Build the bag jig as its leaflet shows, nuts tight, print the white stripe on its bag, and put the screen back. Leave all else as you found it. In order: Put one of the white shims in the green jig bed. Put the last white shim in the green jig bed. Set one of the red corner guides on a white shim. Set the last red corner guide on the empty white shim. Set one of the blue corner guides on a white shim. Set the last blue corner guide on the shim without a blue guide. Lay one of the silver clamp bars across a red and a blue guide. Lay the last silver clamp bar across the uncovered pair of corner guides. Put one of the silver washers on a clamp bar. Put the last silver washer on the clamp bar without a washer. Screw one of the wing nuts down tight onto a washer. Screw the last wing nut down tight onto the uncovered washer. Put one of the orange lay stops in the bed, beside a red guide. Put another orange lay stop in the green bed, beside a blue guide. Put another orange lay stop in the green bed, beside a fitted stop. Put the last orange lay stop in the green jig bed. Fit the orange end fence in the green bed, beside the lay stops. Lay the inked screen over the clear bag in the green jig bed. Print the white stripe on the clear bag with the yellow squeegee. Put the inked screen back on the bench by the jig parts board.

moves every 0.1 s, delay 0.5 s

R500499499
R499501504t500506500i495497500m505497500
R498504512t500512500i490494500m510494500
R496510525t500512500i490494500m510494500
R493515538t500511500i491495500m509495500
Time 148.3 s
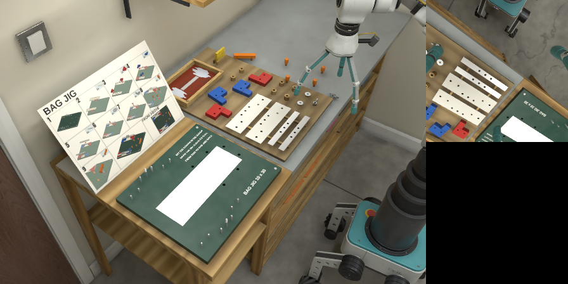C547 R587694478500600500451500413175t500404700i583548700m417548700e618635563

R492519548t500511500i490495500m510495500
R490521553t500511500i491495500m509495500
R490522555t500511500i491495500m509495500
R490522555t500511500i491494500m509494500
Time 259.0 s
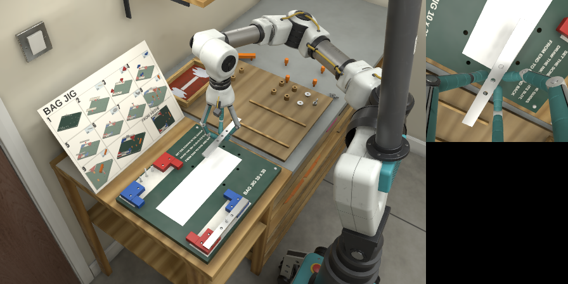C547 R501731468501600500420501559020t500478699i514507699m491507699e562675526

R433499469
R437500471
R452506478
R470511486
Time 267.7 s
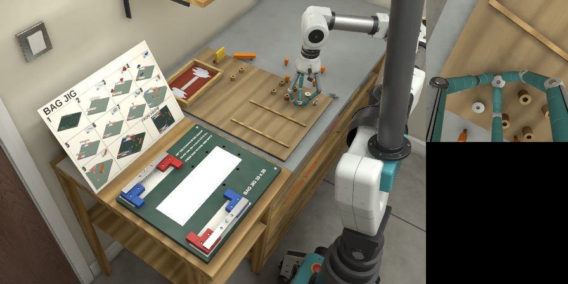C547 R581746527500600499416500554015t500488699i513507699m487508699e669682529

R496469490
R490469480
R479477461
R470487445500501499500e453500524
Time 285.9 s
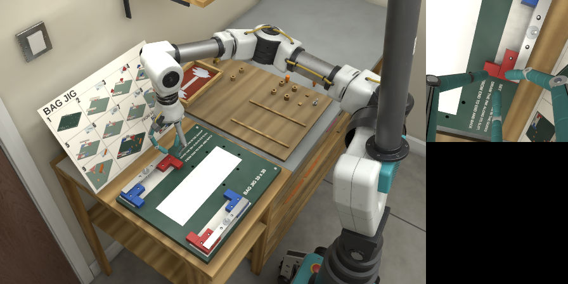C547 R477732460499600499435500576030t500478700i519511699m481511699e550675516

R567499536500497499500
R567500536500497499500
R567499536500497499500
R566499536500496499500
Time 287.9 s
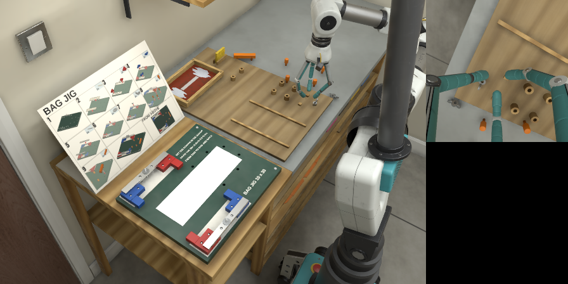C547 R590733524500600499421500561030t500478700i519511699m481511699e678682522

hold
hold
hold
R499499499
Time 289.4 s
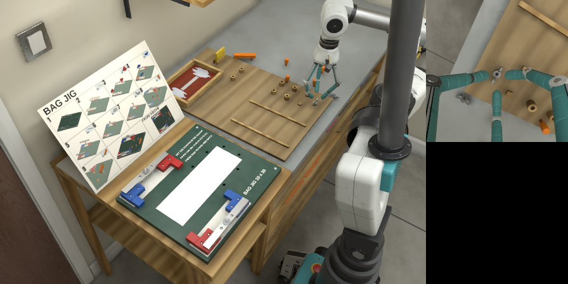C547 R594739527500600499420500560025t500481699i516509699m483510699e681682520

R500509499i501500500
R500505499
R500502498
hold
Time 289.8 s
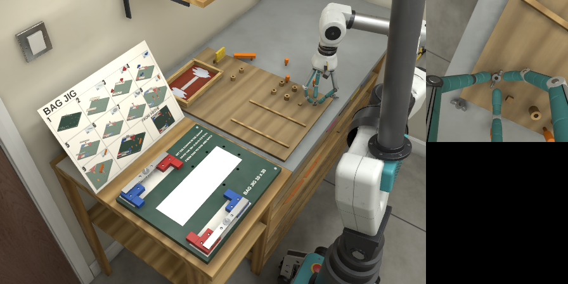C547 R594745527500600500420500560023t500482699i515509699m484509699e682682519

hold
Rt500505500i497498500m504498500
hold
Ri496498500
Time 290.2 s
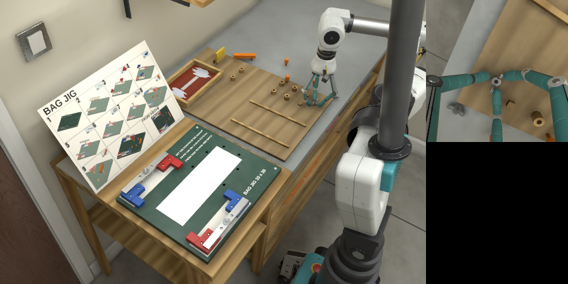C547 R594748527500600500420500560025t500481699i516509699m484509699e682682519

Rt500505500i496498500m504498500
Rt500505500i496498500
R499499500500500501500t500505500i496498500m504498500
R499500500t500501499i496497500m504497500
Rt500503499i499499500m501499500
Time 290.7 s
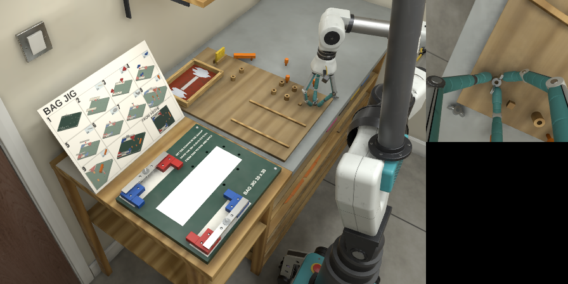C547 R594748527500600500420500560017t500485699i513508699m487507699e682682519

Rt500507497i494496497m506496497
Rt500511497i490495496m510495496
R500495499
R500487499i491494496
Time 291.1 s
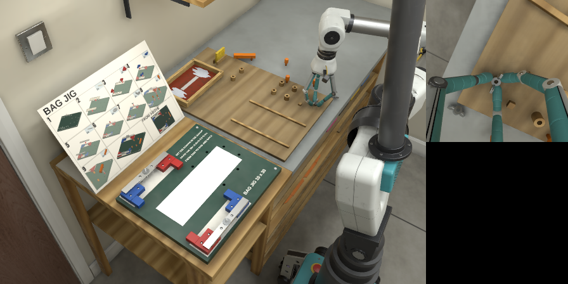C547 R594748527500600500420500560012t500486700i510506700m490506700e683682519

R500479499m510493496
R500473498
R500470497
R498468495t500507498i492495497m508494497e493504506
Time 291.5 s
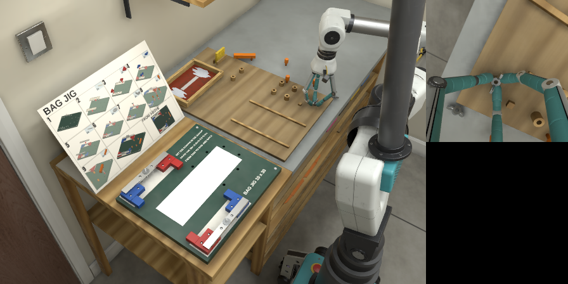C547 R594748527499600500420500560010t500487699i509506699m490506699e683682518

R491470484t500506498i494497497m506495497
R479476467i494497498m507494497
R468485450
R461493439
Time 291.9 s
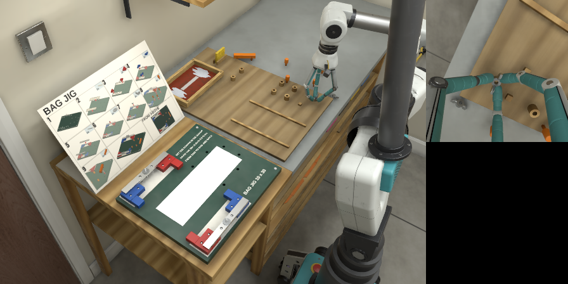C547 R594740527499600500420499560010t500488699i509505699m491507699e682682519

R458497434
R457498432i493495497
R457498432e413494533
R457499432i492495497m508494497e406493527
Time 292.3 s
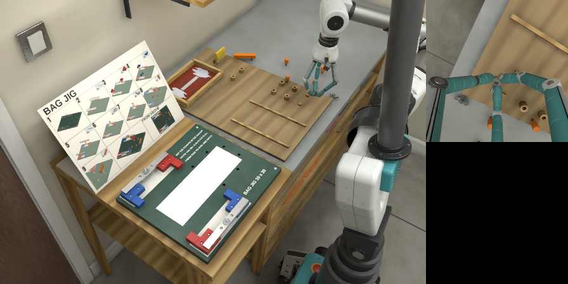C547 R590732521499600500420499560011t500488699i509506699m490506699e678682523

R457498432m509494496e398491518
R457499432499499500500t500507498i492495497e394491508
R457499432e393487496
R457499432
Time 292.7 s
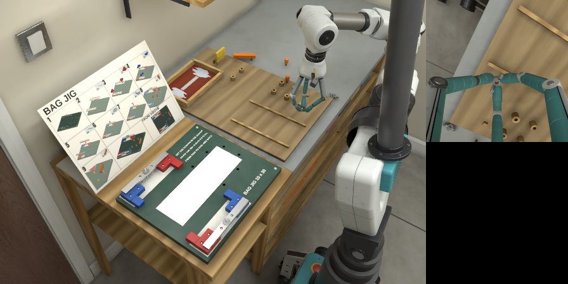C547 R574731496500600501420499560011t500488699i509506699m490506699e647681539

R458498432i491495497
R458498432t500508497i490494496m510493496
R457499432e414489460
R457499432e422488454
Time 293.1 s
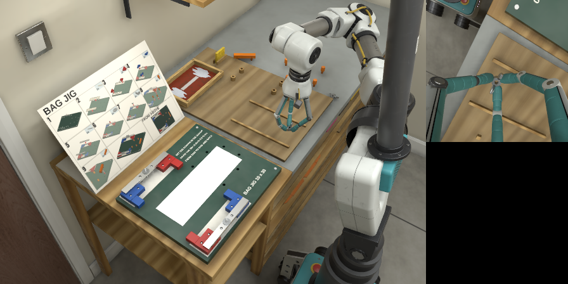C547 R559731473500600500420500560010t500488699i509506699m490506699e608676543

R457499432
R458499433
R458499433500499501500
R458499433
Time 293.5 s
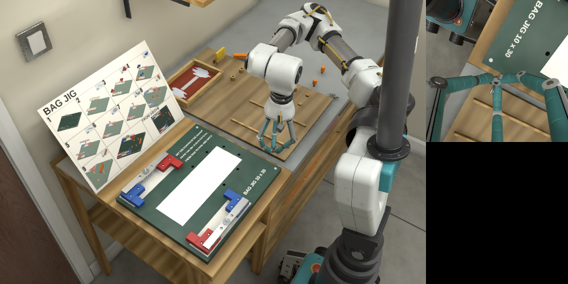C547 R544731450500600500420500559010t500488699i509506699m490506699e572671532

R458499433e456493441
R459499435
R465502444
R474507459
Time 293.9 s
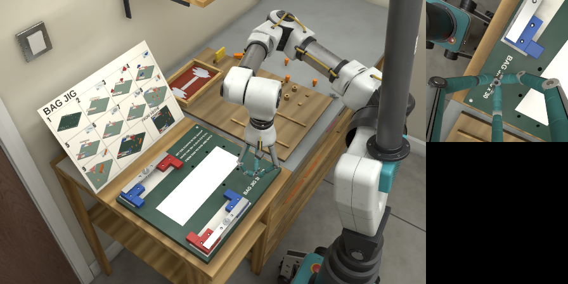C547 R529731427500600500420500559010t500488699i509506699m490506699e548668512

R485509476
R494506489
R499502496
hold
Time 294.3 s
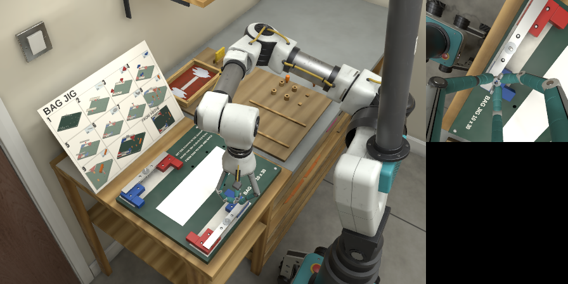C547 R515731405501600501419500559010t500488699i509506699m490506699e533665491

hold
hold
hold
R501500500
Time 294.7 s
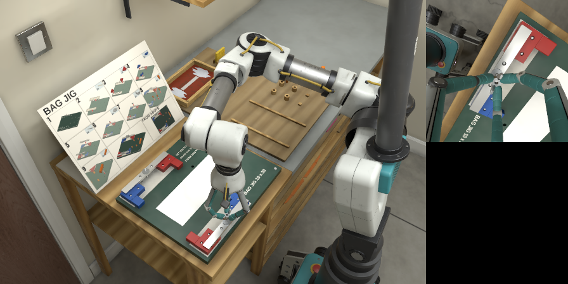C547 R510734399500600501419500559010t500488699i509506699m490506699e530666485

hold
hold
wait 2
R500502498
R499505498501500501500
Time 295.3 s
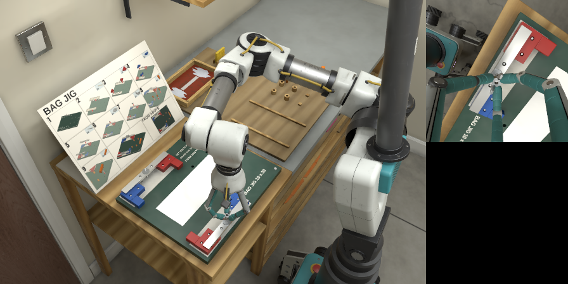C547 R511734399500600500419500559010t500488699i509506699m490506699e530667486

R499507498
R500507499
R501506499
R501506499
hold
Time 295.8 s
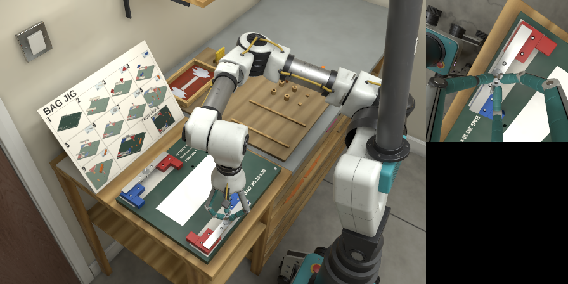C547 R510735399499600500419499559010t500488699i509506699m490506699e530667485

hold
hold
Rt500507498i490495496
hold
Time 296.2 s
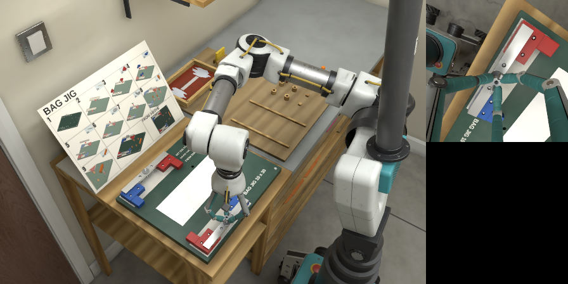C547 R510737400499600501419498559010t500488699i509506699m490506699e530668485

R500500499500501500500t500509497i488493495m513492494
R500501499500506500500t500512496i484491493m517489492
R500503499500514500500i483490493m518489492
R500502499500533500500t500513496i483491493
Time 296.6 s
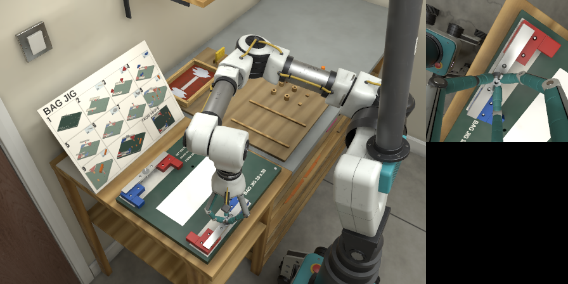C547 R510738399499600501419498559010t500488699i509506699m490506699e530668485

R500501499500553500500
R501500499500567500500
R501500498500572500500t500508498i488494495m510489495
R501500498500573500500m508488495e502488500
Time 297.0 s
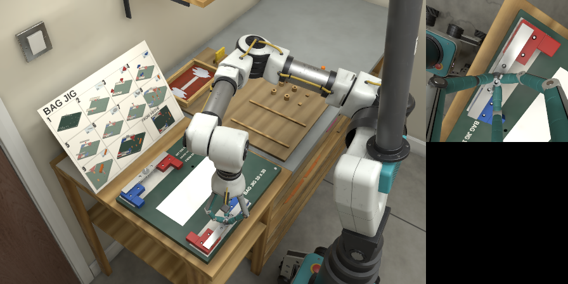C547 R510738399499600501423499564009t500488699i508506699m491506699e530668485

R501500498500573500500t500509497m508487495
R501500498500573500500t500510497i486492494m510486494
R500500498500573500500t500512496i484491493m511485493
R500500498500573500500t500513496i483491493m512484493
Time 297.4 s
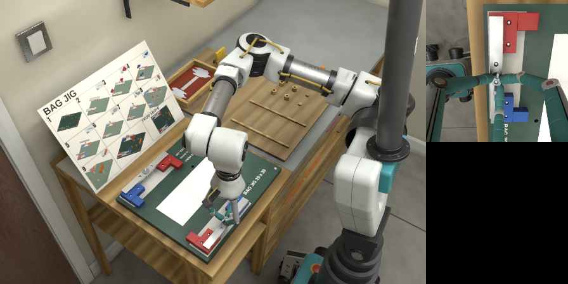C547 R510739400500600501481499598009t500488699i508506699m494508698e530666485

R500500498500574500500m511484493
R500499498500574500500m511483493e505484500
R500500498500574500500
R500500498500573500500
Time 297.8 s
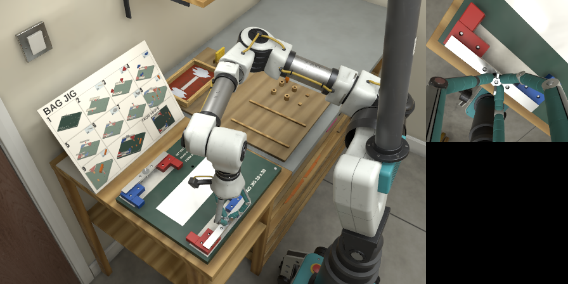C547 R511739400501600501554499584009t500488699i508506699m494508698e531663485

R500500498500569500500
R500499499500549500500
R500500499500526500500i485491493m511483493
hold
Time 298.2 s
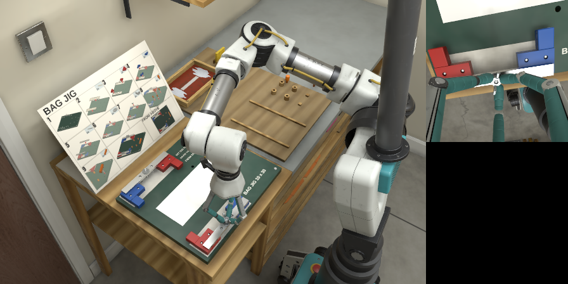C547 R511739399501600500600499502008t500488700i508506699m493507698e533656485

hold
hold
R499497499t500510496i489493495m509489495
R499495499501500501500t500503499i496498499m503495499
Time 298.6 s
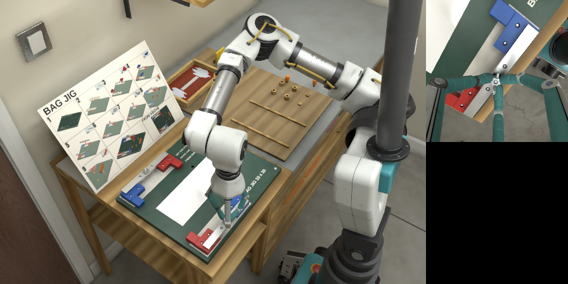C547 R511739399501600499582499442008t500487700i507506699m493507698e534652484

R500494498t500499500i501500500m499500500
R502495498501499501500i501500500m499500500
R508497502500494500500t500498500i501500499m498500499
R515499506500488500500t500498500i502501500m497500500
R522500506500483500500t500495500i505503500m494502500
R525500501500481500500t500489500i511505501m489505501
